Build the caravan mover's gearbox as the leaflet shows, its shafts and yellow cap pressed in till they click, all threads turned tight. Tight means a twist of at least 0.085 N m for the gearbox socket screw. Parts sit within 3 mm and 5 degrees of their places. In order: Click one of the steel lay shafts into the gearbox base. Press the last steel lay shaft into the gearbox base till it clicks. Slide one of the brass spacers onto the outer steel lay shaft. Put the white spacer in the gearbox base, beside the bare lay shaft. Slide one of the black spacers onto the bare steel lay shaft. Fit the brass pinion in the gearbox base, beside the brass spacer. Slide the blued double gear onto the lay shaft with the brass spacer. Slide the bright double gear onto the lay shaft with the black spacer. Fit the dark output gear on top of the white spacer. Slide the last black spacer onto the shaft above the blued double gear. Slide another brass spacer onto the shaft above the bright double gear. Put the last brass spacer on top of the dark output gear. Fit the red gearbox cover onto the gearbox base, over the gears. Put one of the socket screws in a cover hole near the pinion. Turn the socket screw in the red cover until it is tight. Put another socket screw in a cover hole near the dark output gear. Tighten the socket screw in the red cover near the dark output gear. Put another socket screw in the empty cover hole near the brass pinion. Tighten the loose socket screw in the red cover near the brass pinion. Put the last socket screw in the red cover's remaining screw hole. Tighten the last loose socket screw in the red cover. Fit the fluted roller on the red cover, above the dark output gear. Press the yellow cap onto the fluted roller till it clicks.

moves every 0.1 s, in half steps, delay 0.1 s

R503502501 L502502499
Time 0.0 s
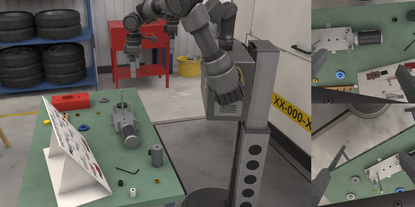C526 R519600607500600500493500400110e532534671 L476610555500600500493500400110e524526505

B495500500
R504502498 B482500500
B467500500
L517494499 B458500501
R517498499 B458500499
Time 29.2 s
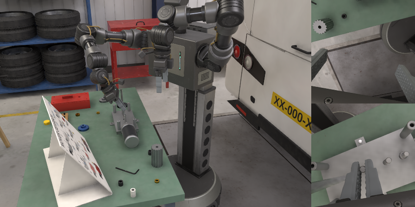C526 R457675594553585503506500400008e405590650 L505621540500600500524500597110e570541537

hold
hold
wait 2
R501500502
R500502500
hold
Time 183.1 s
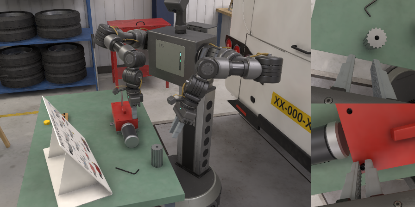C526 R471675572500600500487500599008e437585619 L515656500459591490476500597026e605592514

R503502503500610500500e502498499
R503502503500610500500e500502500
R503502503500612500500e502502499
R503502501500610500500e499506498
R503502501500610500500e496508500
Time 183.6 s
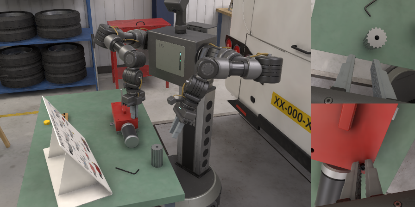C526 R471675572500600500578500563008e438584619 L515656500459591490476500597026e605592514

R503502501500598500510e500502500
R503502501500522500509
R503502501500438500500
R501500502500396500500e512476501
R501500502499388498500
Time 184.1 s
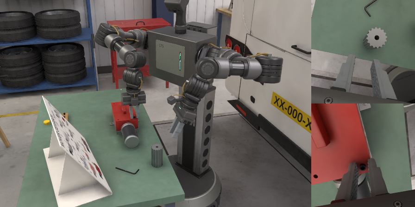C526 R472676572500600500596500529017e439583619 L515656500459591490476500597026e605592514

R501500502499390498500
R501500502500390500500e518474501
R501500502498390501500
R501500502498388501500
R502500504500390500500
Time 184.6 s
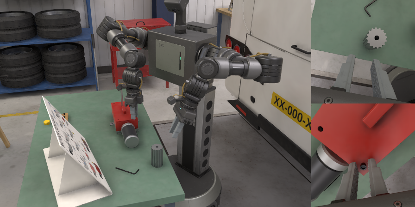C526 R472676572500600500524500597017e443575619 L515656500459591490476500597026e605592514

R501500502500388500500
R501500502500390500500e509492500
R501500502500390500500e502502499
R501500502500390500500
R501500502500390500500e495506498
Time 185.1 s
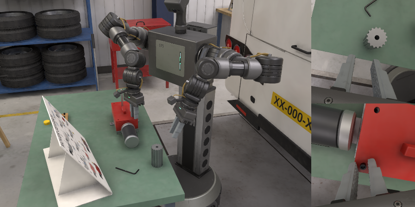C526 R472675572500600500430500571017e446572620 L515656500459591490476500597026e605592514

R502502504500390500500
R501502502500390500500e495508498
R501500502500388500500
R501500502499388498500e496506500
R501500502499388498500e494508501
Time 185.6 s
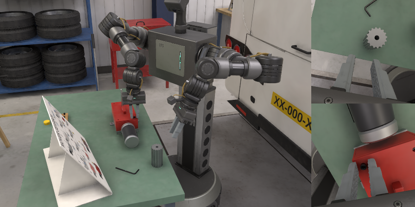C526 R472675572500600500402500478017e446571619 L515656500459591490476500597026e605592514

R501502502500390500500e497506499
R501500502498390501500e497504499
R501500502500390500500
R502502504500388500500e499504498
R501500502500388500500e497506499
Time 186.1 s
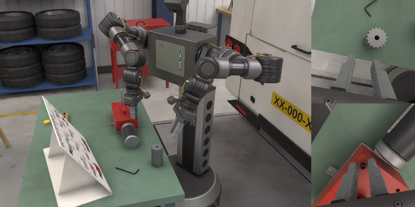C526 R471675572500600500468500405017e446571620 L515656500459591490476500597026e605592514

R502502504500388500500e495508498
R501500502500404500483
R501500502500480500500
R501500502500562500500
R502502504500604500500
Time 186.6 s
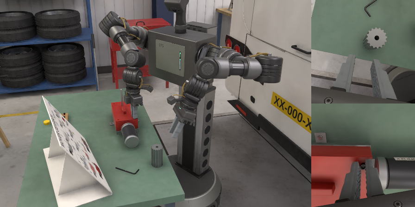C526 R471675572500600500542500409009e446571620 L515656500459591490476500597026e605592514

R502502504500612500500
R502502504500610500500
R502502504500612500500
R501502502500612500500
R501502502500612500500
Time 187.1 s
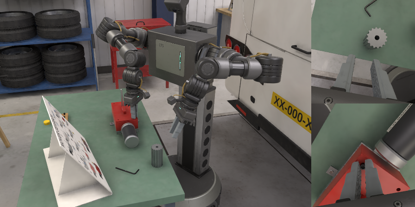C526 R471675572500600500448500415008e441578619 L515656500459591490476500597026e605592514

R501502502500610500500
R501502502500610500500
R501502502500610500500
R501502502500610500500e497508499
R501502502500610500500e502500499
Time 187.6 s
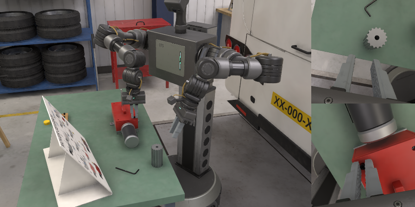C526 R471675572500600500400500501008e437585619 L515656500459591490476500597026e605592514

R501502502500612500500e503494501
R501502502500612500500
R501502502501610502500e502500499
R501502502501610502500
R501502502501612502500e502500499
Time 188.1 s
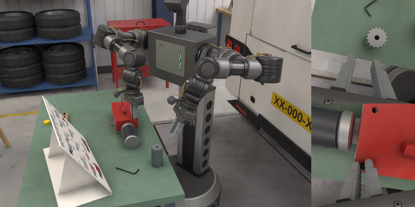C526 R471675572500600500448500586008e437585619 L515656500459591490476500597026e605592514

R501502502500612500500e500502500
R501502502500610500500e502500499
R501502502500610500500e499504498
R502502504500612500500e501504497
R502502504500612500500e501506497
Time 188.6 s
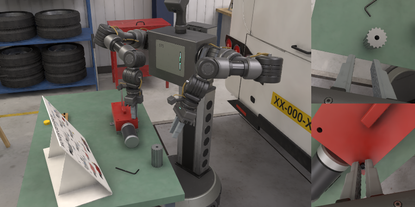C526 R471675572500600500546500589008e437585619 L515655500459591490476500597026e605592514

R502502504500612500500e499508498
R502502504500612500500e501504497
R502502504500604500500
R502502504500566500500
R502502504500524500500
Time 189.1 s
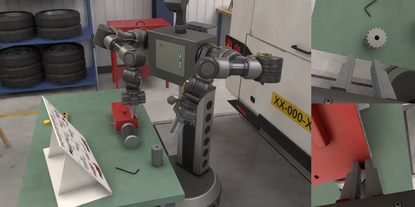C526 R471675572500600500600500508008e437585619 L515656500459591490476500597026e605592514

hold
hold
R502502504500454500510e508490498
R502502504500410500508
R502502504500390500500
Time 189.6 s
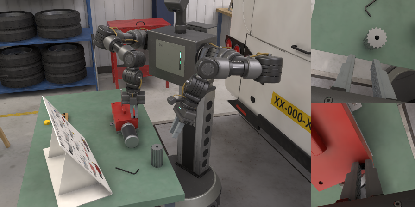C526 R471675572500600500600500510008e437585619 L515656500459591490476500597026e605592514

R502502504500388500500e517476499
R502502504501386502500
R502502504501388502500
R503500501500390500500
R500500500500390500500e518476501
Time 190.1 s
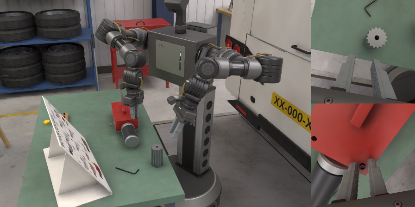C526 R472676572500600500543500590016e441578619 L515656500459591490476500597026e605592514

R500500500500390500500
R501500502500388500500
R502500504500388500500
R501500502500388500500e506492499
R501500502499390498500e497502499
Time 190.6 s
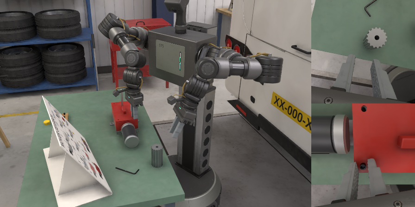C526 R472675572500600500446500584016e446572619 L515656500459591490476500597026e605592514

R501500502499390498500e497504499
R501500502500390500500e496508500
R501500502498390501500
R501502502500390500500e497504499
R501500502500390500500
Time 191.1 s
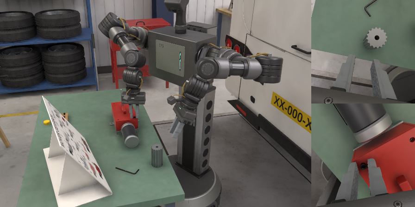C526 R471675572500600500400500497016e446571620 L515656500459591490476500597026e605592514

R501502502500388500500e497506499
R501500502500390500500e495510498
R503502503500388500500e497508497
R501500502500388500500e497504499
R501500502500388500500
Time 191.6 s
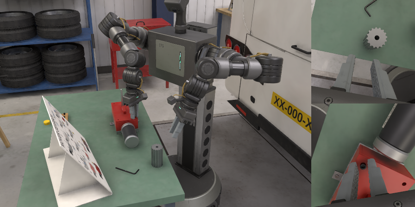C526 R471675572500600500450500414016e446571620 L515656500459591490476500597026e605592514

R501500502500390500500e499504498
R502500504500390500500
R502502504500404500483
R501502502500480500500
R503502501500562500500
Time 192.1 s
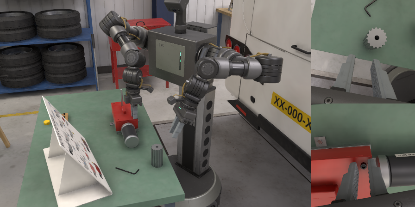C526 R471675572500600500544500410016e447570620 L515656500459591490476500597026e605592514

R501502502500604500500
R501502502500612500500
R501502502500614500500
R501502502500612500500
R501502502500612500500
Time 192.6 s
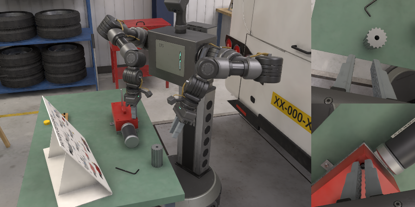C526 R471675572500600500466500406007e443575619 L515656500459591490476500597026e605592514

R502502504500610500500
R502502504498610501500
R502502504498610501500
R502502504500610500500
R502502504500610500500e493518499
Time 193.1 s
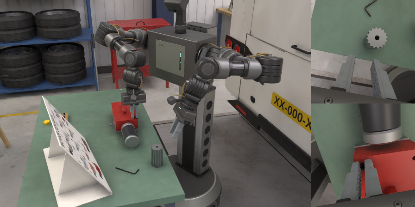C526 R471675572500600500402500480007e438583619 L515656500459591490476500597026e605592514

R502502504500610500500e500502500
R502502504500612500500
R502502504500610500500e499506498
R501500502500500500500e498502501
hold
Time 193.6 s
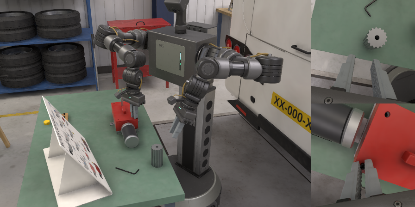C526 R471675572500600500431500573008e437585619 L515656500459591490476500597026e605592514

hold
hold
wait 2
R502502504500504500500
R502502504500508500500
hold
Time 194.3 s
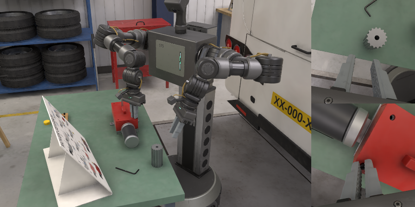C526 R471675572500600500419500559007e437585619 L515656500459591490476500597026e605592514

R501502502500504500500
hold
hold
R501502502500514500500e502498499
R501502502500526500500e506488499
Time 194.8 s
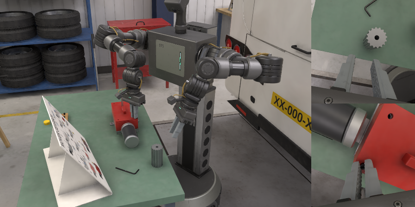C526 R471675572500600500421500561007e437585619 L515656500459591490476500597026e605592514

R502502504500532500500
R501500502500488500500e496510500
R501500502500476500500
hold
hold
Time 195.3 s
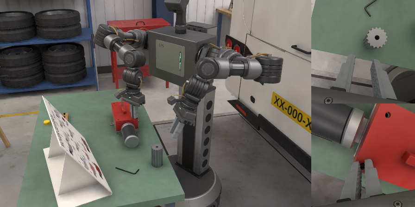C526 R471675572500600500424500565007e437585619 L515656500459591490476500597026e605592514

hold
R501500502500500500510
hold
hold
hold
hold
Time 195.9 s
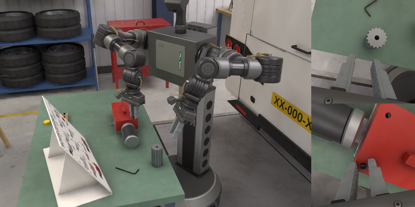C526 R471675572500600500424500565017e437585619 L515656500459591490476500597026e605592514

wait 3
R502484504
R497468503
R474458510500496500500e490458522
R445460519500492500512e477450537
R419478524500490500500
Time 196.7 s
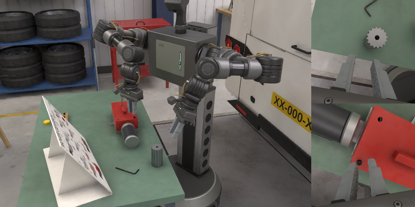C526 R468668573500600500422500563017e437580621 L515656500459591490476500597026e605592514

R405500528500488500500
R397510530500488500500
R397512530500488500500
R400512531500488500500
R400512531500486500500
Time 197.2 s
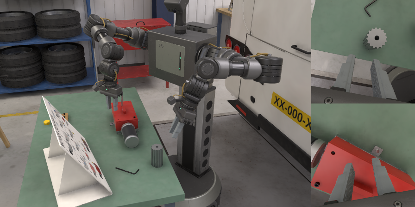C526 R441668580500600500416500554029e423576634 L514656500459591490476500597026e605592514

R398512532500486500500
R398512532498488501500
R397510530499488503500e473504532
R399510529501488502500e480504524
R400510531500488500500
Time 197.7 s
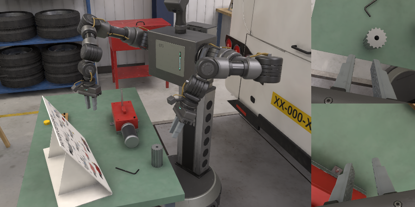C526 R413671587500600500410500544029e412577646 L514655500459591490476500597026e605592514

R400512531498486501500e477522522
R397512530499486503500e476536515
R397512530501488502500e479544507
R403514529500488500500e487540500
R413518527500488500500e492540493
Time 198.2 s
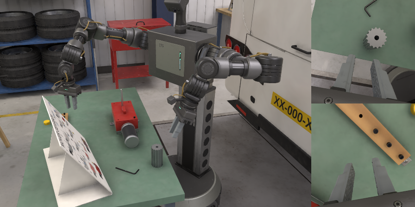C526 R386674595500600500405500533029e406583652 L514655500459591490476500597026e605592514

R444528517e496542486
R476532509e497538488
R494524505499498503500
hold
hold
